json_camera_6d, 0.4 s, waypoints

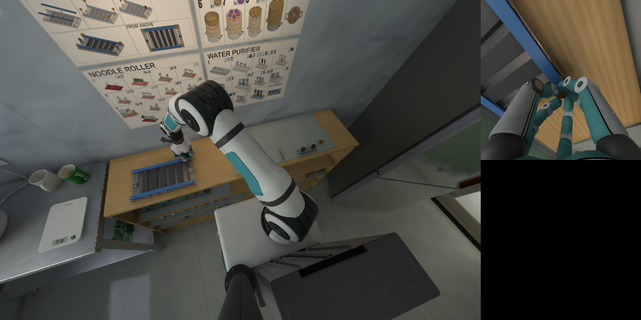R -309 -22 922, -1 51 86, 94 -30 19, 15, tips 0 -11 143, 11 -10 144, 17 3 143, 5 18 143, -14 10 143. Base. Camera 1631, 0 -51 -86
{"arm": {"position": [-0.309, -0.022, 0.922], "rotation": [-0.354, -0.805, 0.476, 0.935, -0.300, 0.188], "gripper": 0.015, "thumb": [0.000, -0.011, 0.143], "index": [0.011, -0.010, 0.144], "middle": [0.017, 0.003, 0.143], "ring": [0.005, 0.018, 0.143], "little": [-0.014, 0.010, 0.143]}, "base": [0.000, 0.000, 0.000]}

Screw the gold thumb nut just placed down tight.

{"arm": {"position": [-0.307, -0.016, 0.931], "rotation": [0.247, -0.832, 0.496, 0.969, 0.215, -0.122], "gripper": 0.000, "thumb": [0.000, -0.005, 0.140], "index": [0.000, 0.000, 0.137], "middle": [0.001, 0.001, 0.137], "ring": [0.000, -0.001, 0.136], "little": [0.002, -0.001, 0.136]}, "base": [0.000, 0.000, 0.000]}
